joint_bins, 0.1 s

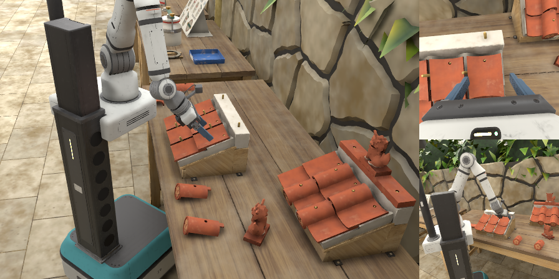R joints 111 25 135 88 38 -150, 44 -439 171, 50 -44 -75, -66 -75 0, 92. Torso joints 556. Base. Camera -952 -1118 880, 71 47 -53, 58 -82 4

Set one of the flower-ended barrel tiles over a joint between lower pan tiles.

123 127 119 97 110 162 181 128 128 128 128
